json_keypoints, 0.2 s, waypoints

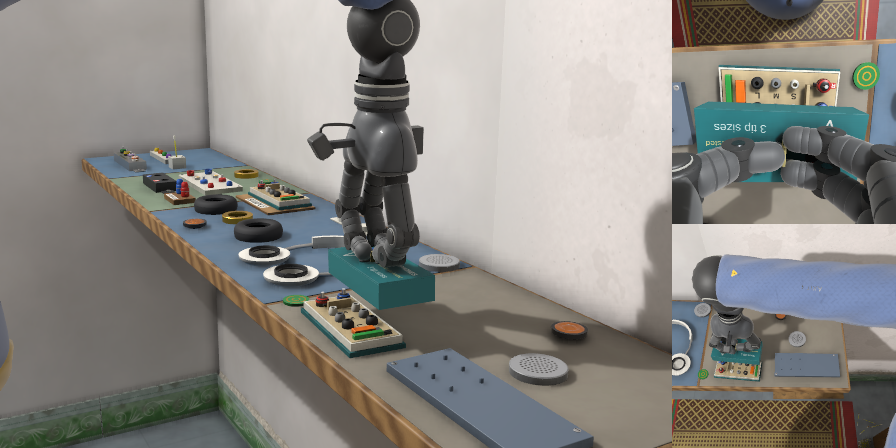R 576 187 79, 0 5 -100, -31 95 5, 0, tips 0 -11 158, 15 8 160, -15 9 160. Camera 473 -696 361, 6 96 -26, 100 -6 0
{"arm": {"points": [576.0, 180.7, 199.1, 579.2, 177.0, 78.8, 573.0, 196.0, 79.7], "thumb": [0.0, -10.9, 157.8], "index": [15.2, 8.4, 159.7], "middle": [-15.2, 8.5, 159.6]}}

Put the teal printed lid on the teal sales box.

{"arm": {"points": [567.8, 174.6, 195.7, 569.6, 170.6, 75.4, 563.5, 189.6, 76.4], "thumb": [0.0, -5.7, 154.9], "index": [15.2, 3.9, 157.6], "middle": [-15.2, 3.8, 157.5]}}
